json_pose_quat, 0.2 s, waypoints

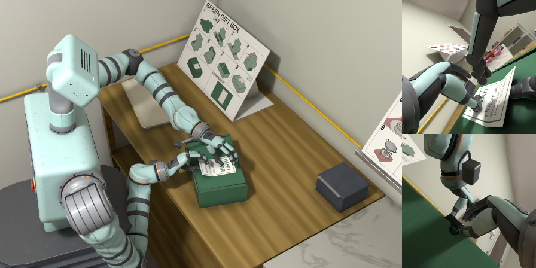R 436 16 101, 89 -13 -44, 43 -6 90, 22, tips 12 20 104, 18 55 105, 4 54 105. L 511 -6 102, 34 -54 -77, -41 65 -64, 48, tips 14 -12 101, 17 -72 105, 4 -72 105. Base. Camera 65 -1131 1372, 22 69 -69, 95 -32 -2
{"right": {"position": [0.436, 0.016, 0.101], "rotation": [0.400, 0.641, 0.555, 0.347], "gripper": 0.022, "thumb": [0.012, 0.020, 0.104], "index": [0.018, 0.055, 0.105], "middle": [0.004, 0.054, 0.105]}, "left": {"position": [0.511, -0.006, 0.102], "rotation": [0.095, -0.263, 0.902, -0.328], "gripper": 0.048, "thumb": [0.014, -0.012, 0.101], "index": [0.017, -0.072, 0.105], "middle": [0.004, -0.072, 0.105]}, "base": [0.000, 0.000, 0.000]}

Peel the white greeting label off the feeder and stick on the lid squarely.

{"right": {"position": [0.436, 0.017, 0.103], "rotation": [0.401, 0.641, 0.554, 0.348], "gripper": 0.028, "thumb": [0.014, 0.015, 0.105], "index": [0.017, 0.055, 0.106], "middle": [0.004, 0.054, 0.106]}, "left": {"position": [0.510, -0.005, 0.098], "rotation": [0.095, -0.263, 0.902, -0.329], "gripper": 0.064, "thumb": [0.015, 0.005, 0.101]}}
